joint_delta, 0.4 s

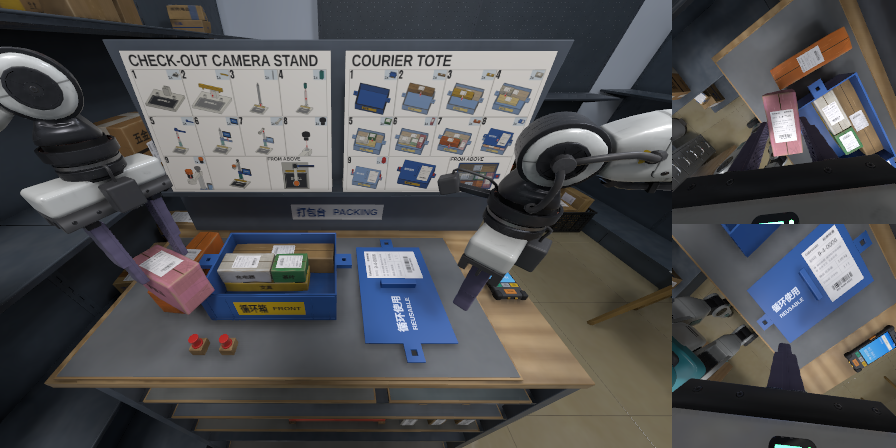R joints 133 49 -125 121 -67 77 17, 378 -217 167, 1 0 -100, 68 -73 0, 0. L joints 114 61 -96 106 106 -101 -69, 420 303 217, 0 0 -100, 90 -43 0, 58. Torso joints 383. Base. Head 0 38. Camera 156 1 505, 79 0 -62, 0 -100 0

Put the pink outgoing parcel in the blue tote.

R500501500501500499500500 L479382516469508525413490
